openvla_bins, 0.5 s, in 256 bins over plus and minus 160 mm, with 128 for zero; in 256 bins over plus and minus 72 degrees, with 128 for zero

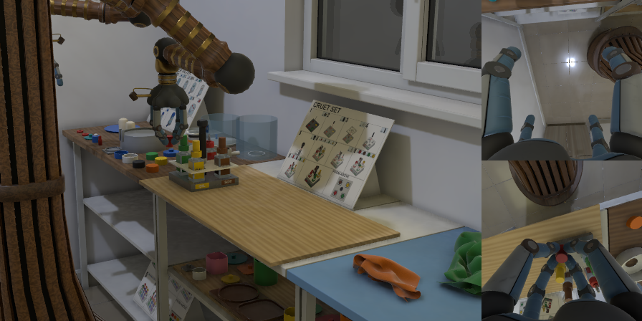R -231 -70 2323, 0 97 26, 52 -22 83, 19, tips 0 -19 178, 19 0 178, 0 20 178, -20 0 178. L -771 -300 2698, 0 97 25, 94 9 -32, 195, tips 0 110 179, 110 0 179, 0 -110 179, -110 0 179. Base. Camera 698, 0 -97 -25

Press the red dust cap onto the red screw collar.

175 61 169 128 151 134 5 128 128 128 128 128 128 128 128 128 128 128 128 128 128 128 128 128 128 255 128 128 128 128 128 128 128 128 128 128 128 128 128 128 128
